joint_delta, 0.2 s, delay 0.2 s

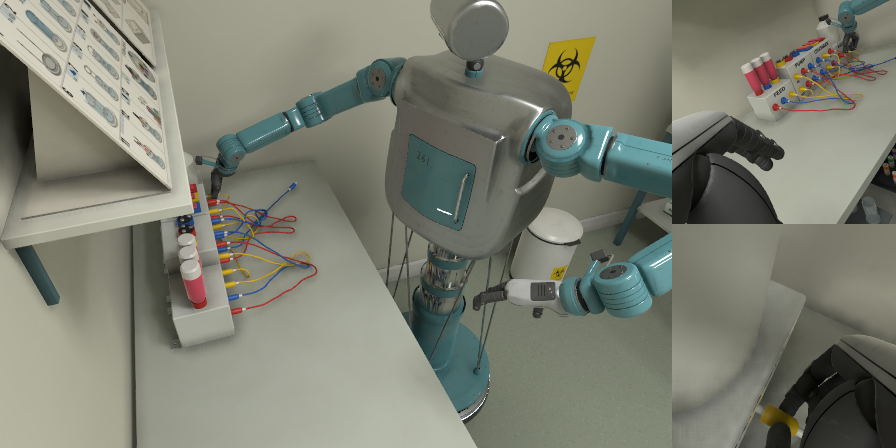R joints 15 56 -13 71 32 -73 123, 421 -634 44, 42 9 -90, -42 -86 -28, 1, tips 18 36 106, 18 57 108, 6 45 63. L joints 55 105 -70 122 142 -48 -56, 291 328 249, -17 -34 -93, -64 76 -15, 96, tips 15 12 123, 21 -106 124, 4 -106 125. Torso joints 372. Base. Camera 954 572 978, -51 -58 -64, -75 66 0

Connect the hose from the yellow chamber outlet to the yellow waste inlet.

R518497495481501508476499t505527479i507475479m500500500 L499498502500497500504500 B500500500
